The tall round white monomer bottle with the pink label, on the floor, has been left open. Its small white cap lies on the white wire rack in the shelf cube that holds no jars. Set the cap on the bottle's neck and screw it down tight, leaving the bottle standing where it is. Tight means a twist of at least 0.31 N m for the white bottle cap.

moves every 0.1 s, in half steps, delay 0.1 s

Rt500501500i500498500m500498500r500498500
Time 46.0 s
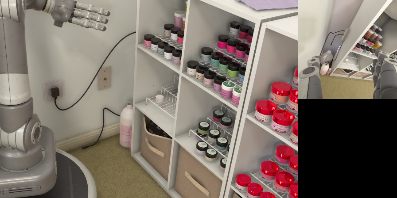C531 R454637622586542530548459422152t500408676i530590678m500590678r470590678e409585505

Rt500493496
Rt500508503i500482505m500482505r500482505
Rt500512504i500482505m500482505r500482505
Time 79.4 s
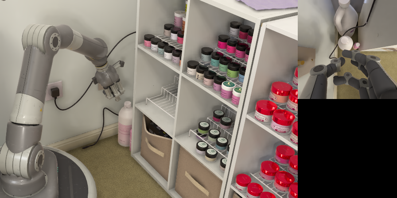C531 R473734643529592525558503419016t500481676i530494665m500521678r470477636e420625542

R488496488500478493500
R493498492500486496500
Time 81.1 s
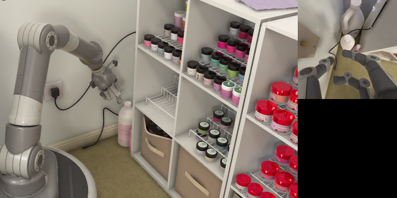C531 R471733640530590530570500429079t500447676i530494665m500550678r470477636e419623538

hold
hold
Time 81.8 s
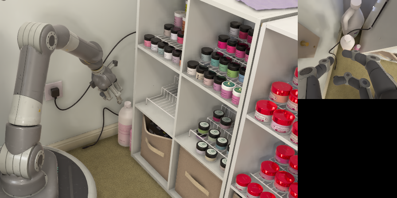C531 R471733640530590530570500429080t500447676i530494665m500550678r470477636e419623538

done
